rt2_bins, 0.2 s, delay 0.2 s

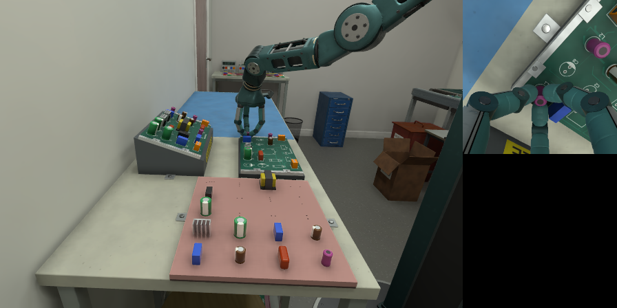R 297 -508 819, 2 1 -100, 26 96 1, 9, tips 0 -12 152, 11 6 152, -12 7 152. Base. Camera 696 234 1100, -38 -83 -40, -91 41 3

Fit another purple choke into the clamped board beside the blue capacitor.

0 128 128 129 128 128 128 224 128 126 128 130 129 128 126 129 128 128 128 128
